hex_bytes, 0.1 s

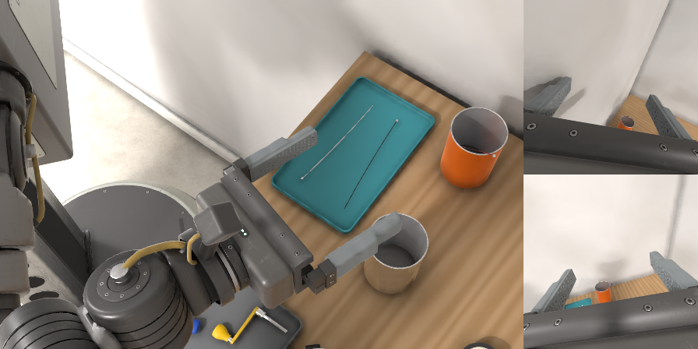R 35 568 290, 82 7 56, 57 -13 -81, 109. L 2 544 771, 97 7 -22, -22 -4 -97, 110. Camera 993, -6 88 47, 100 7 0

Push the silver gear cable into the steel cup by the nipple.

7B87D68488528588712DD800800800800800800000
